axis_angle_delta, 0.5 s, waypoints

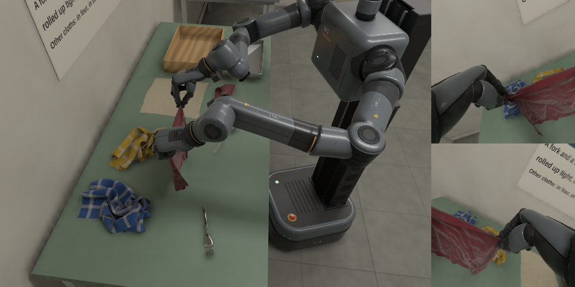R 672 56 278, 24 13 -96, 91 -37 17, 0, tips 17 40 124, 24 51 125, 6 46 124, -14 43 56. L 738 268 282, 13 -24 -96, -97 19 -18, 0, tips 14 -39 124, 24 -50 125, 6 -49 125, -14 -42 56. Base. Camera 738 879 963, -15 -66 -73, -98 21 1

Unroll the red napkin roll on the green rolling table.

right position: -2.7 0.9 -4.3; rotation: -0.88 0.44 0.20 2.0; thumb: 0.4 2.9 -1.3; index: -0.1 -1.6 -0.7; middle: 0.0 -1.1 -0.6; ring: 0.0 0.0 0.0
left position: -2.6 0.8 -4.4; rotation: 0.59 -0.21 0.78 3.0; thumb: 0.6 -2.9 -1.2; index: -0.1 1.6 -0.6; middle: 0.0 1.3 -0.7; ring: 0.0 0.1 0.0
base: 0.0 0.0 0.0
